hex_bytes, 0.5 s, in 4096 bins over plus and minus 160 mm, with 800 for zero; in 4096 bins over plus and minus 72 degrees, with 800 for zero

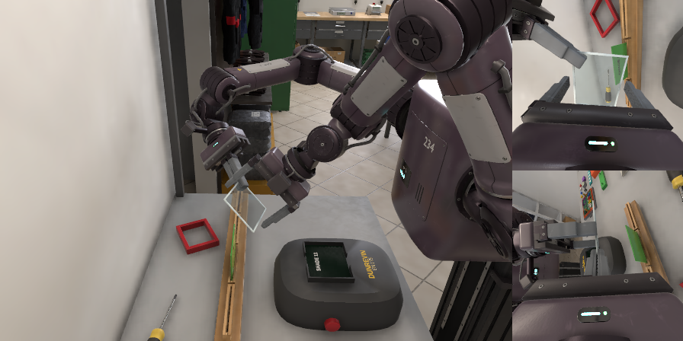R -27 423 691, 43 51 -75, -70 71 8, 1. L -8 435 639, -70 71 8, 67 69 -28, 104. Base. Camera 666, 1 49 87, 100 -1 0

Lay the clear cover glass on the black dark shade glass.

800800800800800800FF68038067F88067FB802398800800800
